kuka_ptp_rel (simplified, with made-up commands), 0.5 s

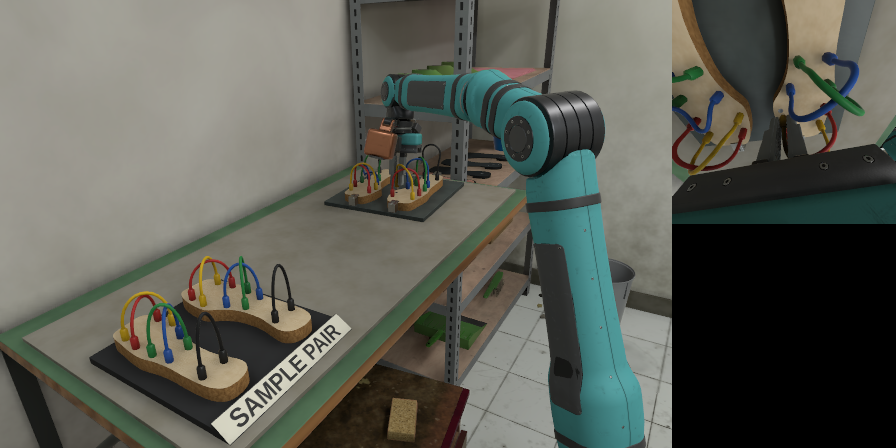R joints 36 16 79 8 94 -138, 659 -405 75, -5 21 -98, -98 -19 1, 10. Camera 47 670 490, 56 -73 -39, -81 -58 -6

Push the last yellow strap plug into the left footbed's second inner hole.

PTP_REL {A1 -0.14, A2 0.06, A3 0.38, A4 0.02, A5 -0.46, A6 0.08}
GRIP(0.1)
